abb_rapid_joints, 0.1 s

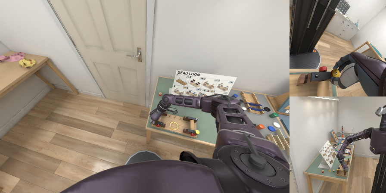R joints 53 44 -93 88 105 -55 -91, 360 -122 87, 0 0 -100, -50 87 0, 18, tips 13 25 104, 20 55 105, 5 54 105, -9 34 53, -18 33 48. Torso joints 837. Base. Head -8 55. Camera 123 -13 747, 57 -8 -82, -14 -99 0
MoveAbsJ [52.7,44.3,-92.7,88.2,104.5,-55.0,-91.1], vmax, fine, tool0;
g_MoveTo 17.5;
Set_thumb [12.7,24.5,104.0];
Set_index [20.5,54.8,104.8];
Set_middle [4.8,54.4,104.6];
Set_ring [-8.6,33.9,52.7];
Set_little [-17.8,32.7,47.9];
Set_torso [837.0];
Set_base [0.0,0.0,0.0];
Set_head [-8.1,55.0];

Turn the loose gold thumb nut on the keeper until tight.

MoveAbsJ [49.2,51.0,-92.4,97.4,94.8,-36.9,-63.9], vmax, fine, tool0;
g_MoveTo 3.0;
Set_thumb [16.2,49.3,93.3];
Set_index [18.5,42.6,100.4];
Set_middle [4.9,41.5,98.8];
Set_ring [-8.6,34.0,51.2];
Set_little [-17.0,33.7,46.3];
Set_base [0.0,-0.1,0.0];
Set_head [-8.2,54.9];
